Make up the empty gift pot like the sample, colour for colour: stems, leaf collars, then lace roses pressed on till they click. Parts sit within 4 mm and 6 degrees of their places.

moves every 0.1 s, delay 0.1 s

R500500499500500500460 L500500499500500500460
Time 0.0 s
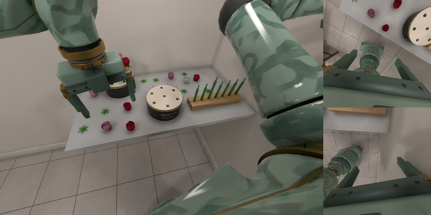C549 R614558323500600500588500548110e544516333 L466560305500600500587500549110e408512262

R498499502501499498460 L495500496500500500460
R495497505503498495460 L486500491500499500460
R489495511506497492460 L472499485501498500463
R484493516509496488460 L460499478501497501500
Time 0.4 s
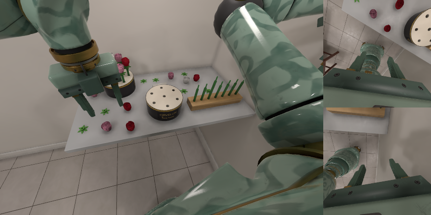C549 R612558326507600504586492550039e539518333 L460560301500600501587499550034e402512258

R482492519510495485500 L453500473501497501500
R482492520511494484500 L450500472501496501500
R482492520511494485500 L449500472502496502500
R482492520511494485500 L449500471502496502500
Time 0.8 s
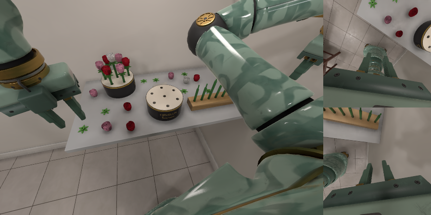C549 R605554334527594520578466553029e524530330 L440560290499600504584499554034e387512241

R481491520511495485500 L449500471501496502500
R481491520511495485500 L450500472501496502500
R481491520511494484500 L458500477501497502500
R481491520510494484500 L469499483500498501500
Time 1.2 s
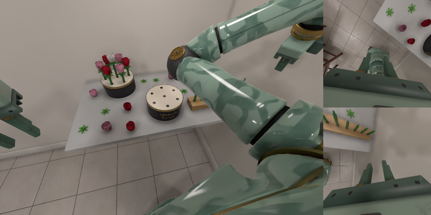C549 R597551343545581537563441551029e514547325 L420561279496600506581499559034e377515221

R481491520510495485500 L482499490
R481491520511494485500
R481491520511494485500 L499500499
R481491520511494485500
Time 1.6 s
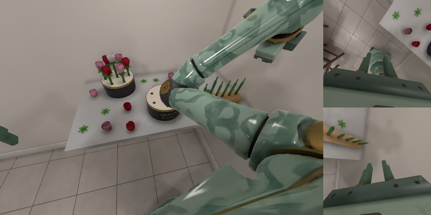C549 R588546352559560554541420544029e511566317 L416561277496600506581500559034e375515216

R480490520511494484500
R479490519510494484500
R479490519510494485500
R479490519511494485500
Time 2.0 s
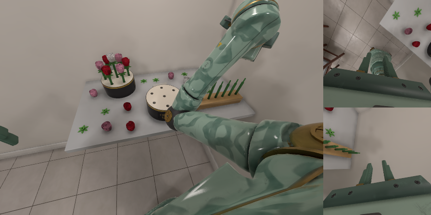C549 R580542359565540565521409535029e517585309 L416561277496600505581500559034e375515216

R480490519511494484500e528535483
R479490519511494484500e530530484
R478490518511494484500e534526487
R478490518511494485500
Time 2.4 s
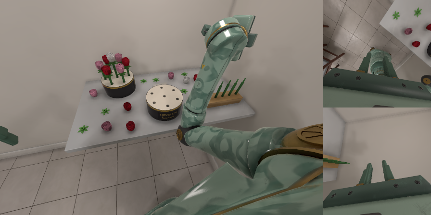C549 R571538367565514575497402521029e529598302 L416561277496600506581500559034e375515216

R479489518511494484500
R478489518511494484500
R478489517511494484500
R477489517511494484500
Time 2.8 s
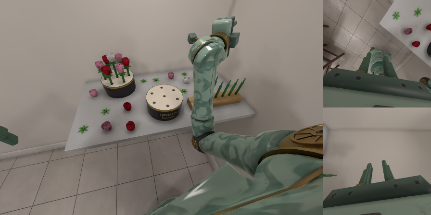C549 R561534375559488580474403504029e544604300 L416560277496600506581500559034e375515216

R477489517511494484500
R477490517510494485500
R478490517510494485500
R478489516511494484500
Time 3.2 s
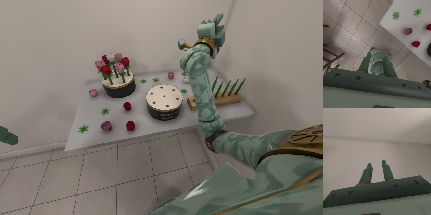C549 R551529382547464581454412487029e556604301 L416560277496600506581500559034e375515216

R477489516511494484500
R477489516511495484500
R480490513510495486500
R485493509507496490500
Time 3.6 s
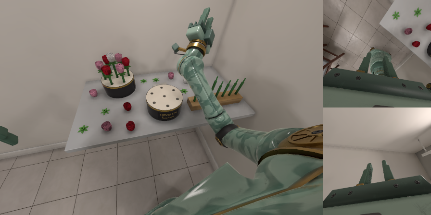C549 R542525388530443576438427470029e565600305 L416561277496600506581500559034e375515216

R491496505504498494500 L500499499
hold
R500498500
hold
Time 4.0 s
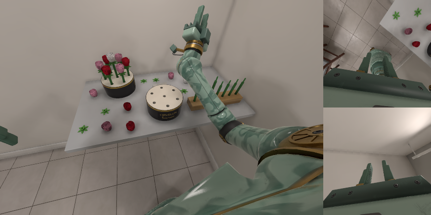C549 R539524390526439575435432467029e566599306 L416560277496600505581500559034e375515216

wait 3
R501499499
hold
hold
R500499499
R498498499500499499500
R490492499501498496500
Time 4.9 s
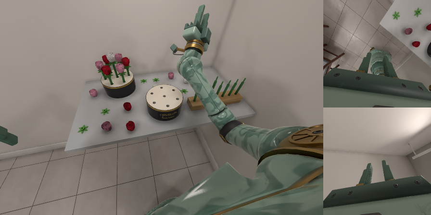C549 R539524390526439575435432467029e567599306 L416560277496600505581500559034e375515216

R477483497503497491500
R460473494505496485500
R444465489508495478500
R431460483511494471500e500475524
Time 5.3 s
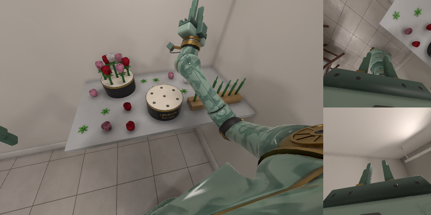C549 R527516388512432572427445460029e565594312 L416560277496600505581500559034e375515216

R420458475514494466500e503468528
R413461466519496461500e503463530
R409470457524498456500e504459529
R410483453528500453500e507454527
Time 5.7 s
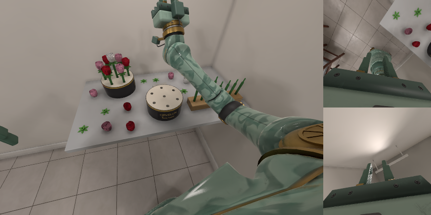C549 R493499376471421554414497449029e565580324 L416561277496600505581500559034e375515216

R417498452533502451500e510449525
R427515455537504450500e513446521
R443531464538505451500e516446516
R460542476540505452500e519446511
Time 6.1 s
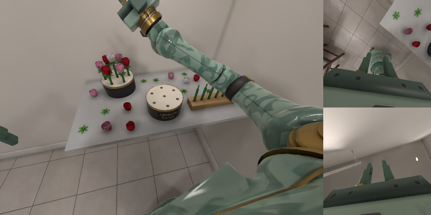C549 R460501357423440521437572471029e569559332 L416561277496600505581500559034e375515216

R478551489540505454500e520448505
R495555503538505456500e523452500
R511554511534504459500e523457496
R524550519530503463500e524462493
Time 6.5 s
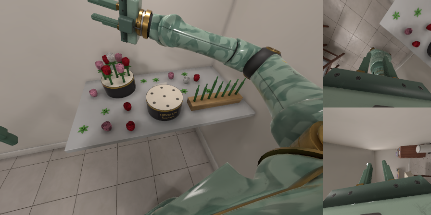C549 R452523353401490507492596525029e578540333 L416561277496600505581500559034e375515216

R533544523526502467500e520466492
R537537523522500471500e519474491
R537529520517500475500e516478491
R534524516512500479500e513483492
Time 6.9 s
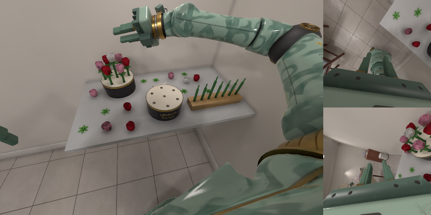C549 R465541362406530513532575558029e586529329 L416561277496600505581500559034e375515216

R528517512509500484500e511488493
R521511508506499489500e508493495
R512506504503499494500e504494497
R505502502e501497499
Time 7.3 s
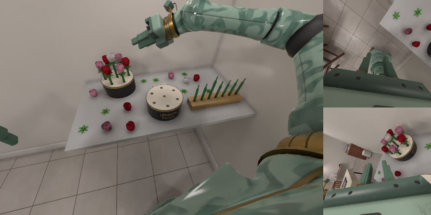C549 R476548367413547517545559567029e590525327 L416560277496600505581500559034e375515216

hold
hold
hold
hold
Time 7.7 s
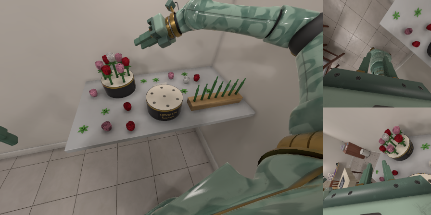C549 R476548368414548517545559567029e590525327 L416560277496600506581500559034e375515216

B502500499
B504501496
B507502494
B510502491
B514503489
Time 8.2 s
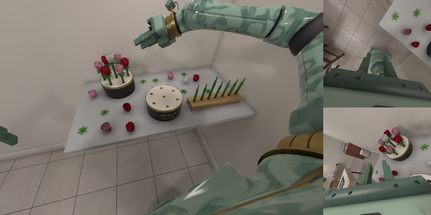C549 R476548368414548517545559567029e590525327 L416560277496600506581500559034e375515217

R500500500 B516503487
B518504485
B520504484
B522504482
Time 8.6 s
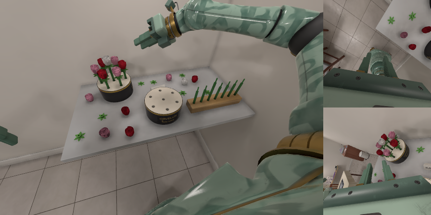C549 R476548368414548517545559567029e590525327 L416560277496600505581500559034e374515218

B524504480
B525505479
R500500500 B526506479
B527506478
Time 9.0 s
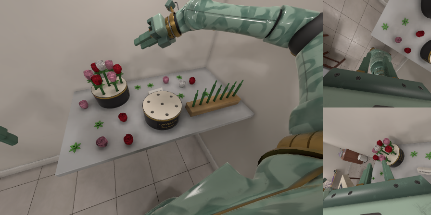C549 R476548368414548517545559567029e590525327 L416560277496600505581500559034e374515218

B527505478
B527505478
B526505479
B525505479
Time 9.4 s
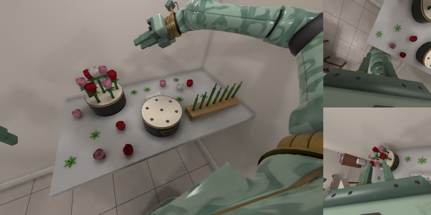C549 R476548368414548517545559567029e590525327 L416560277496600505581500559034e374515218

B525505480
B523504481
B521504482
B519504484
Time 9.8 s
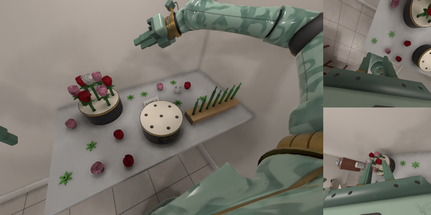C549 R476548368414548517546559567029e590525327 L416560277496600505581500559034e375515218

B517504486
B515503488
B512502490
B509501493
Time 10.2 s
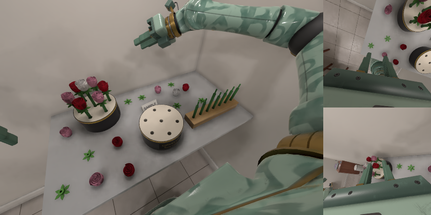C549 R476548368414548517546559567029e590525327 L416560277496600505581500559034e375515217

B506501495
hold
hold
hold
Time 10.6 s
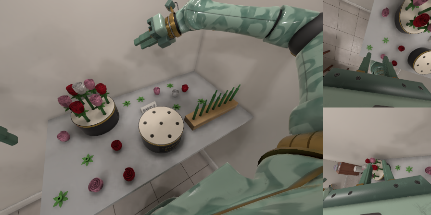C549 R476548368414548517545559567029e590525327 L416560277496600505581500559034e375515216

hold
hold
R509502497500500498500
R520505494500501496500
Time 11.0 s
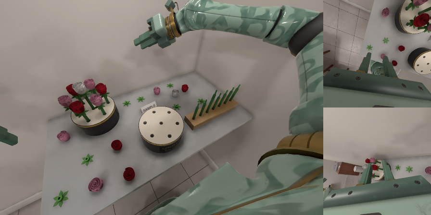C549 R476548367414548517546558567029e591525326 L416560277496600505581500559034e375515216

R531507491499502491500
R538510489499503486500
R541512488499503483500
R542512488498503482500
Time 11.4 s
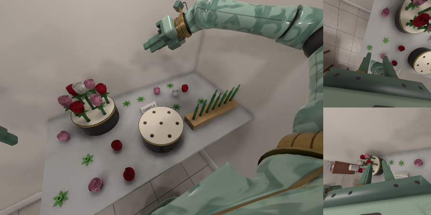C549 R490552364423560520556551565029e599524321 L416560277496600505581500559034e375515216

R543512487497502481500
R544512487497501481500
R544512487496501481500
R544512486496500481500e511497489
